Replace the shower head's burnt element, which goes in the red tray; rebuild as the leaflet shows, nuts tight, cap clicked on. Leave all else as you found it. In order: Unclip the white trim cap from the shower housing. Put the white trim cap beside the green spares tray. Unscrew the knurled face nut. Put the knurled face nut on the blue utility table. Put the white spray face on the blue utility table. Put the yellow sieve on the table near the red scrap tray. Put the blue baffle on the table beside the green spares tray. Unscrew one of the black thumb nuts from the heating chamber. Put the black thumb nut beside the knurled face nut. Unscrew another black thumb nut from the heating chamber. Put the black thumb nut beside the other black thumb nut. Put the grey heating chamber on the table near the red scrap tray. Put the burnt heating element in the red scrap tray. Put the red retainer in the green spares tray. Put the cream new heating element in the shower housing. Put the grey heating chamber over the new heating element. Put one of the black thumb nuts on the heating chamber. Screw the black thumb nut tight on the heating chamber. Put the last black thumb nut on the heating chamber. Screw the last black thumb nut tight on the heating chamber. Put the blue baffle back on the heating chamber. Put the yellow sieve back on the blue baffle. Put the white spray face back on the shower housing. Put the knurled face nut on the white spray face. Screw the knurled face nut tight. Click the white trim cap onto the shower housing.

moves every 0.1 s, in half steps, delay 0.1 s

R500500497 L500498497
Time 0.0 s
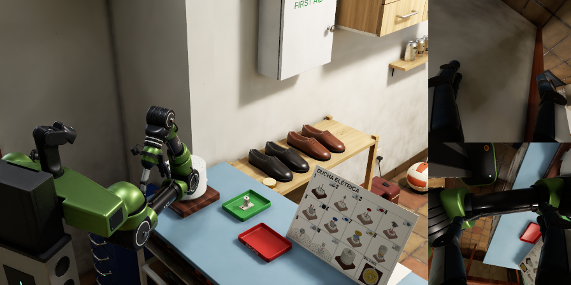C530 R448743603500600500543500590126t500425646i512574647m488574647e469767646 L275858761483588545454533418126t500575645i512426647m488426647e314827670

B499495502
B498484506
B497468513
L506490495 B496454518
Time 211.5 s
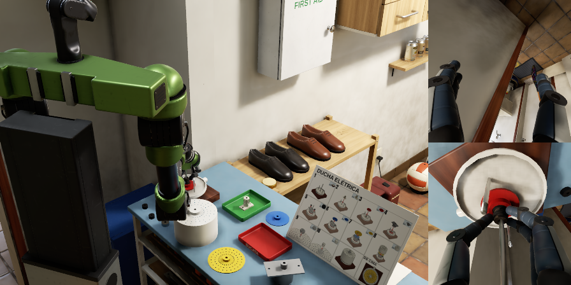C530 R469794689485594531411500455021t500481646i512519647m488518647e465746577 L289758729479588543463533413126t500575645i512426647m488426647e338727643

Rt500514495i500489497m500491497
hold
Ri500488497m500491497
R501496497i500488496m500490496
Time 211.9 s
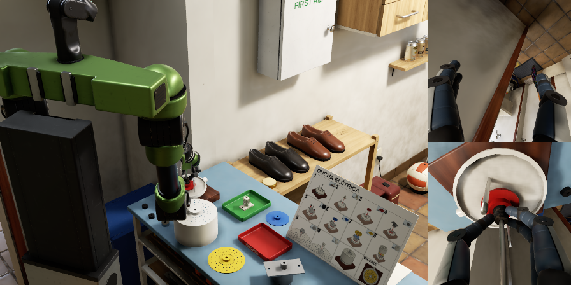C530 R469794689485594531411500455018t500483645i512519647m488518646e465746577 L289758729479588543463533413126t500575645i512426647m488426647e338727643

hold
R501494497t500513495
R501494497i500488496
R501492497m500490497
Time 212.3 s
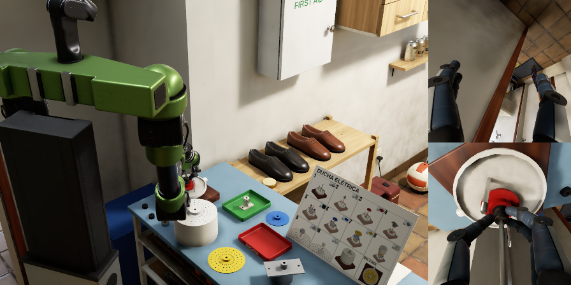C530 R469794689485594531411500455018t500483645i512518647m488518646e465746577 L289758729479588543463533413126t500575645i512426647m488426647e338727643

R501492497
R501486497
R501474497
R501456497
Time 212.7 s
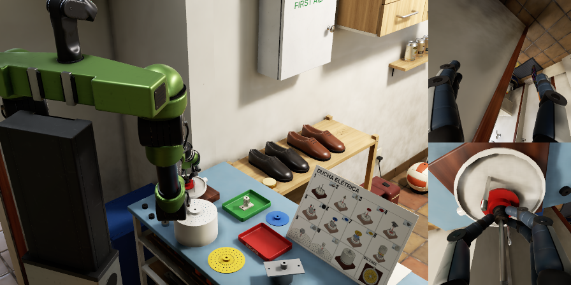C530 R469793689485594531411500455018t500483645i512518647m488518646e465746577 L289758729479588543463533413126t500575645i512426647m488426647e338727643

R502430499
R502408496
R503388498
R502376496
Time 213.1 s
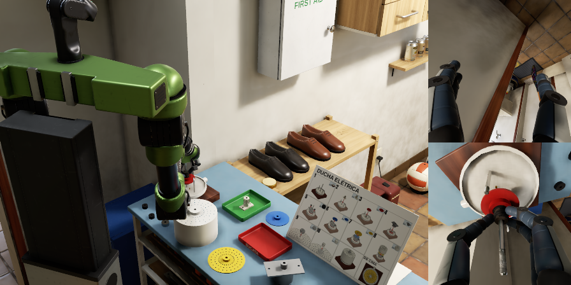C530 R469784689485594531411500455018t500483645i512518647m488518646e465746578 L289758729479588543463533413126t500575645i512426647m488426647e338727643

R501374497
R501380497
R501394497
R502414496
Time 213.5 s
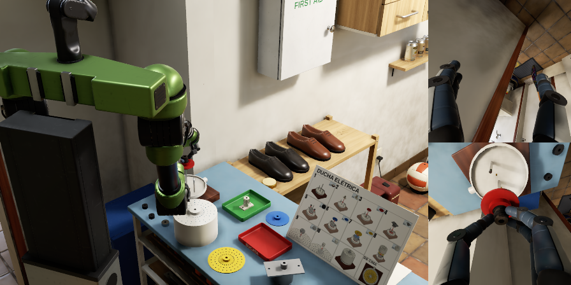C530 R469765689485594531411500455018t500483645i512518647m488518646e465744583 L289758729479588543463533413126t500575645i512426647m488426647e338727643

R502444496
R502470496
hold
Ri500487495m500489496
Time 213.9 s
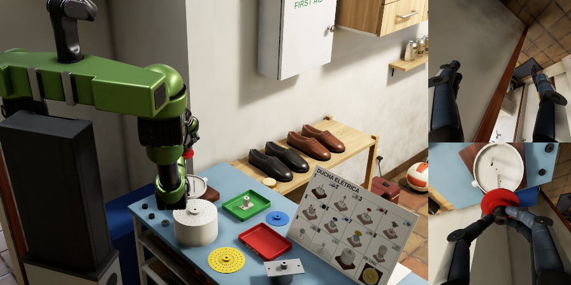C530 R469755689485594531411500455018t500483645i512518647m488518646e465743587 L289758729479588543463533413126t500575645i512426647m488426647e338727643

hold
hold
R514498484
R529496470
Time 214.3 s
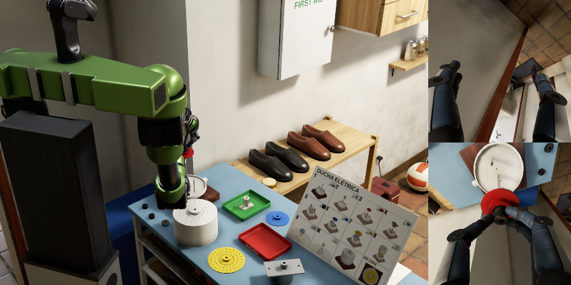C530 R469754689485594531411500455018t500483645i512518646m488518646e465743587 L289758729479588543463533413126t500575645i512426647m488426647e338727643

R554496446498502501500
R574496429498504501500
R589500412498506501500
R597504405498506501500
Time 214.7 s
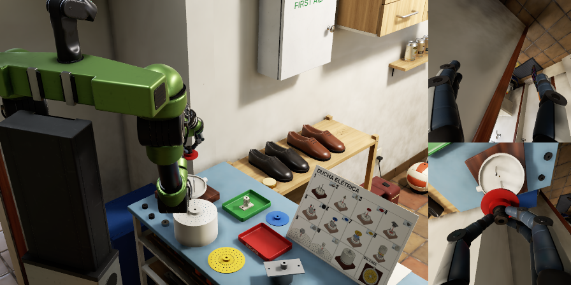C530 R475754683485594531410500455018t500483645i512518646m488518646e467744583 L289758729479588543463533413126t500575645i512426647m488426647e338727643

R599514401498508501500
R599526401497508499500
R597538402497508499500
R597548405497508499500
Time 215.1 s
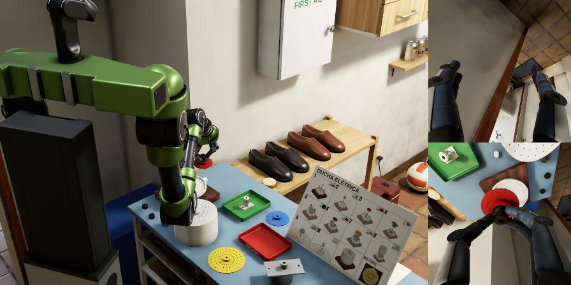C530 R490756669485594530409499459018t500483645i512518646m488518646e470748571 L289758729479588543463533413126t500575645i512426647m488426647e338727643

R593558407497508499500
R590564409498510501500
R590568409497510499500
R589570412497510499500
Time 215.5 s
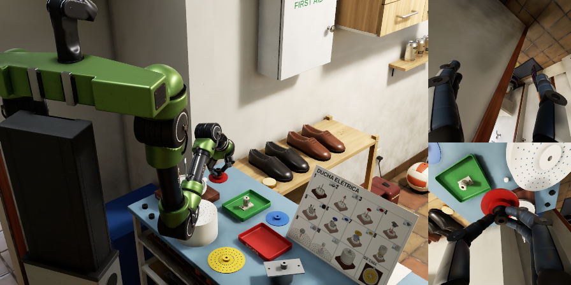C530 R505764654486595530407498463018t500483645i512518646m488518646e470751559 L289758729479588543463533413126t500575645i512426647m488426647e338727643

R589570412497510499500
R589570412497510499500
R588570410498510501500
R588570410498510501500
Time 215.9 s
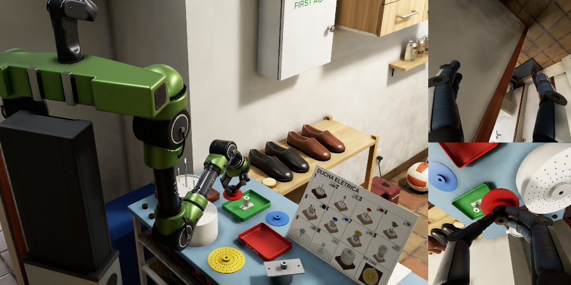C530 R519775641488595529405497468018t500483645i512518646m488517646e467751549 L289758729479588543463533413126t500575645i512426647m488426647e338727643

R588570410
R589570412499508498500
R584566415
R578562421499506498500
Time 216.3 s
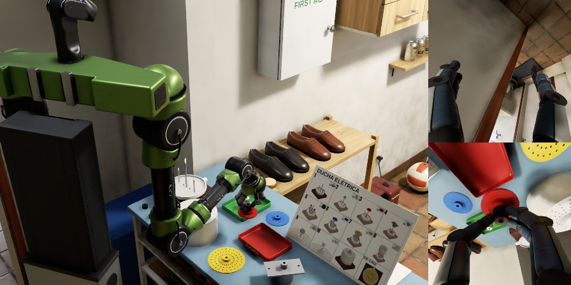C530 R532786627488595529404496472018t500483645i512518646m488517646e464751545 L289758729479588543463533413126t500575645i512426647m488426647e338727643

R565550434
R551540450499504498500
R532524468
R517512482
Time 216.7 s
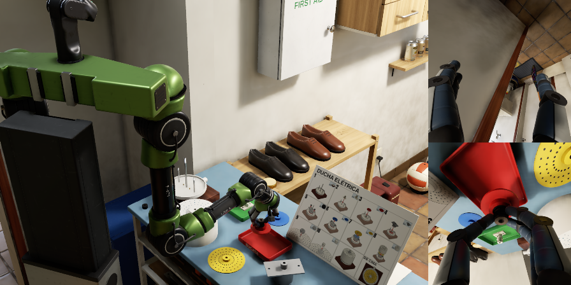C530 R543795617489595529403496474018t500483645i512518646m488517646e463751545 L289758729479588543463533413126t500575645i512426647m488426647e338727643

hold
hold
hold
hold
